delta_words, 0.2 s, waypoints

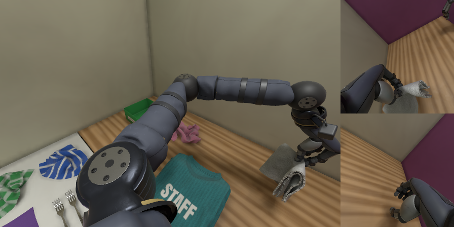R 466 471 -209, 16 98 6, 90 -17 40, 30, tips 15 24 124, 21 69 125, 4 70 125, -12 70 122, -27 72 109. L 415 360 253, -6 100 2, -94 -7 34, 2, tips 12 -35 124, 22 -52 126, 7 -53 126, -13 -49 122, -28 -49 109. Base. Head 63 35. Camera 633, 0 58 81, 100 0 0

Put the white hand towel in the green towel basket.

R up 1 tipright 1 close 1t500499500i500500500m500500500r500500500l500500500 L left 47 up 6 away 55 ccw 13 tipleft 2 close 2t508458478i497523488m498514492r501501500l500500500 B500500500 E497501
